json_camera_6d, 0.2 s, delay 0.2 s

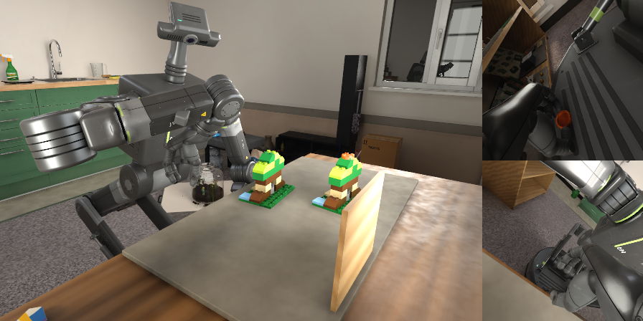R -135 43 740, -1 95 31, -84 -17 51, 41, tips 15 19 124, 24 74 125, 6 75 125, -10 40 66, -21 39 60. L -129 525 1181, -1 95 31, 46 -27 85, 19, tips 16 -21 107, 17 -66 108, 6 -44 74, -10 -40 66, -21 -39 60. Base. Camera 1117, 1 -95 -31
{"right": {"position": [-0.135, 0.043, 0.740], "rotation": [-0.541, 0.257, -0.800, -0.841, -0.172, 0.513], "gripper": 0.041, "thumb": [0.015, 0.019, 0.124], "index": [0.024, 0.074, 0.125], "middle": [0.006, 0.075, 0.125], "ring": [-0.010, 0.040, 0.066], "little": [-0.021, 0.039, 0.060]}, "left": {"position": [-0.129, 0.525, 1.181], "rotation": [-0.889, -0.150, 0.434, 0.459, -0.270, 0.847], "gripper": 0.019, "thumb": [0.016, -0.021, 0.107], "index": [0.017, -0.066, 0.108], "middle": [0.006, -0.044, 0.074], "ring": [-0.010, -0.040, 0.066], "little": [-0.021, -0.039, 0.060]}, "base": [0.000, 0.000, 0.000]}

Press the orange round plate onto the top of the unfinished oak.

{"right": {"position": [-0.135, 0.043, 0.740], "rotation": [-0.541, 0.258, -0.800, -0.841, -0.172, 0.513], "gripper": 0.041, "thumb": [0.015, 0.018, 0.124], "index": [0.024, 0.074, 0.125], "middle": [0.006, 0.075, 0.125], "ring": [-0.010, 0.040, 0.065], "little": [-0.021, 0.039, 0.059]}, "left": {"position": [-0.129, 0.525, 1.181], "rotation": [-0.889, -0.150, 0.434, 0.459, -0.270, 0.847], "gripper": 0.018, "thumb": [0.016, -0.019, 0.107], "index": [0.018, -0.058, 0.108], "middle": [0.006, -0.044, 0.074], "ring": [-0.010, -0.040, 0.066], "little": [-0.021, -0.039, 0.060]}, "base": [0.000, 0.000, 0.000]}
